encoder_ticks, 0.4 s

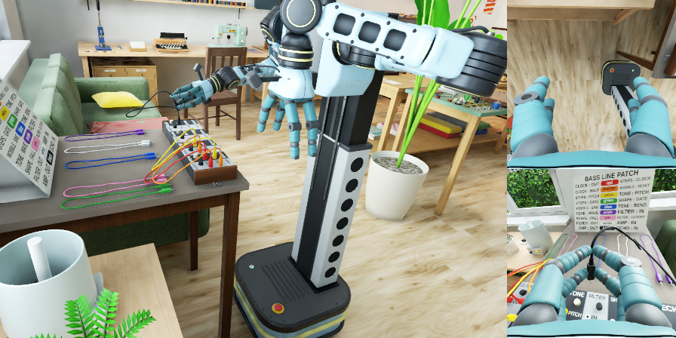R joints -47 38 7 140 -5 -20 134, 424 -252 187, 93 20 -29, 18 -98 -10, 0, tips 19 -7 132, 19 9 132, -19 10 130, -19 -12 130. L joints 90 88 -78 122 -83 101 -55, 368 362 291, 0 0 -100, 0 -100 0, 112, tips 19 66 131, 19 -66 131, -19 -66 131, -19 66 131. Torso joints 758. Base. Camera 699 867 525, -42 -79 -46, -90 43 8
1518,2486,2130,3644,1993,1815,3569,0,19,-7,132,19,9,132,-19,10,130,-19,-12,130,3073,3051,1166,3441,1103,3193,1421,112,19,66,131,19,-66,131,-19,-66,131,-19,66,131,758,0,0,2048

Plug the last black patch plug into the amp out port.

1329,2237,2276,3514,1913,2334,3483,0,19,17,118,19,-25,109,-19,-18,114,-19,17,113,3073,3052,1165,3442,1102,3192,1421,112,19,66,131,19,-66,131,-19,-66,131,-19,66,131,759,0,0,2048
